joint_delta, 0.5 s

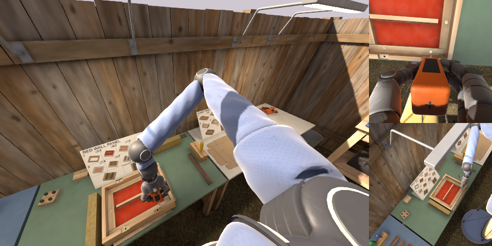R joints 95 22 -119 133 -66 -14 -74, 470 -51 202, 0 0 -100, 1 -100 0, 36, tips 0 -29 176, 15 29 177, -15 29 177. Torso joints 898. Base. Camera 135 -46 928, 71 -38 -60, -47 -88 0

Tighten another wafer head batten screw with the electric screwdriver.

R498500499495500501495485t500526490i500479493m500477493 B500500500
